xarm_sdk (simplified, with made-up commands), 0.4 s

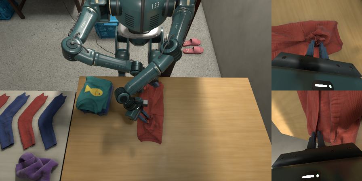R 383 91 33, -1 57 -82, -4 -82 -57, 7. L 585 25 35, 30 57 -76, 88 -47 0, 17. Base. Camera 817 -41 859, -43 2 -90, 0 100 2
right.set_servo_cartesian([382.9, 90.7, 33.1, -145.1, 1.5, -1.5])
right.set_gripper_position(55)
left.set_servo_cartesian([584.8, 25.3, 34.7, -179.7, -40.4, 61.7])
left.set_gripper_position(129)
base.move(0.0, 0.0, 0.0)

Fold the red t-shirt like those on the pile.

right.set_servo_cartesian([383.3, 86.3, 37.2, -145.0, 1.5, -1.5])
right.set_gripper_position(156)
left.set_servo_cartesian([584.1, 23.2, 37.2, -179.7, -40.3, 61.6])
left.set_gripper_position(260)
base.move(-0.1, -0.1, 0.0)
